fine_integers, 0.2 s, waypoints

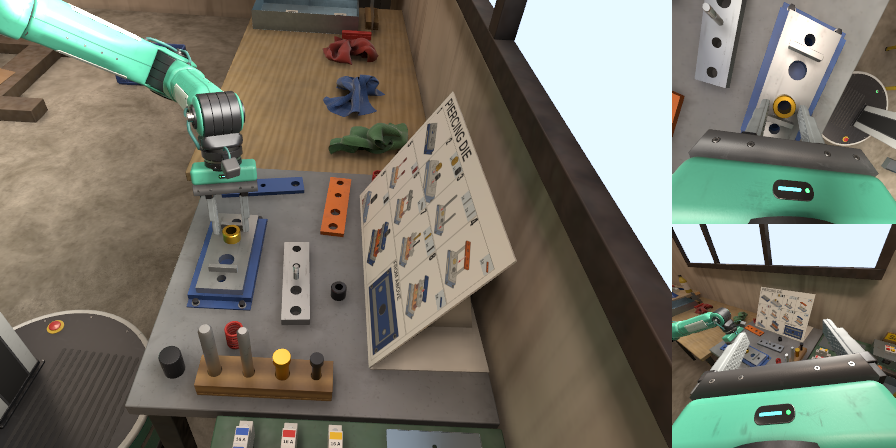R 451 -311 412, 77 62 -15, 63 -77 11, 110. L 555 93 58, 9 -29 -95, -96 -28 0, 43. Camera 785 -515 671, -4 72 -69, 99 11 5
45061,-31122,41169,-19780,-8210,-17689,11000,55464,9306,5791,23527,-17567,3681,4280

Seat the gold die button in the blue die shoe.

45077,-31158,41146,-19774,-8222,-17696,11000,55541,9119,6554,24509,-18320,1618,4280
